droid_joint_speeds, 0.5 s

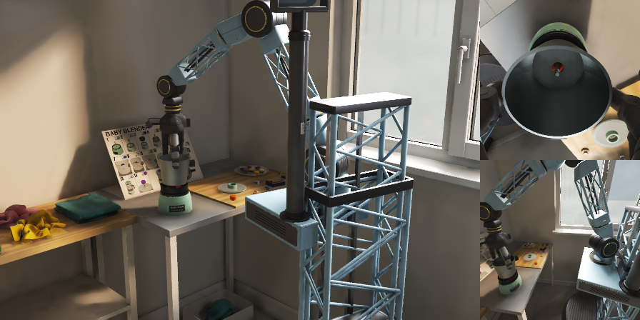R joints -32 21 -5 106 2 53 47, 602 286 211, 0 0 -100, 93 -36 0, 106, tips 0 -69 176, 30 94 176, 0 60 178, -30 95 176. Torso joints 441. Base. Camera -1301 1128 776, 83 -49 -27, -51 -86 0

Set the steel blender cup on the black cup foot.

[0.00, 0.04, 0.00, 0.04, 0.00, -0.08, 0.00, 0.41, 0.000, 0.000, 0.000, 0.000, 0.000, 0.000, 0.000, 0.000, 0.000, 0.000, 0.000, 0.000, 0.000, 0.000, 0.000, 0.000]
